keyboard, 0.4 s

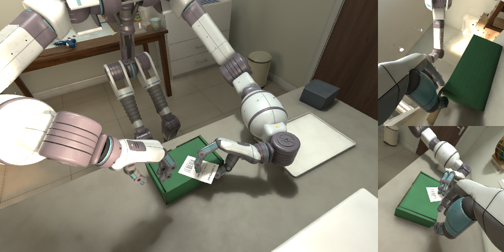R -126 487 317, 0 100 -1, 92 0 40, 30, tips 21 33 153, 30 84 155, 6 83 154. L 26 562 379, -73 55 -40, 68 67 -31, 30, tips 21 -33 153, 30 -84 155, 6 -83 155. Base. Camera 1420, -3 69 72, 100 5 0

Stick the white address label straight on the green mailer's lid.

L> d3 r5 s2 x15 thumb 0 -4 0 index 0 7 0 middle 0 6 0
